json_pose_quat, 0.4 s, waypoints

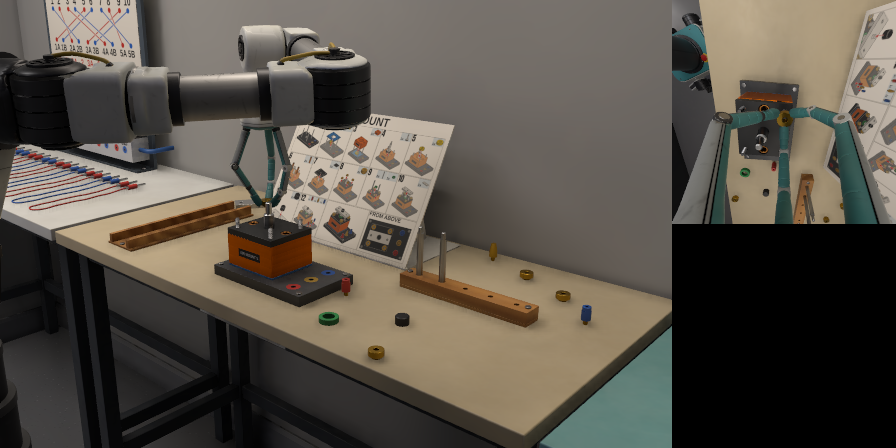R 465 -340 133, 0 0 -100, 62 -79 0, 18, tips 0 -14 199, 13 8 199, -15 9 199. Base. Camera -829 -868 532, 91 27 -31, 28 -96 -1
{"arm": {"position": [0.465, -0.340, 0.133], "rotation": [0.000, -0.945, -0.326, 0.001], "gripper": 0.018, "thumb": [0.000, -0.014, 0.199], "index": [0.013, 0.008, 0.199], "middle": [-0.015, 0.009, 0.199]}, "base": [0.000, 0.000, 0.000]}

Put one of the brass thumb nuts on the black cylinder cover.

{"arm": {"position": [0.465, -0.340, 0.115], "rotation": [-0.006, -0.945, -0.326, 0.004], "gripper": 0.003, "thumb": [-0.001, -0.002, 0.195], "index": [-0.005, 0.000, 0.192], "middle": [0.005, -0.003, 0.190]}}
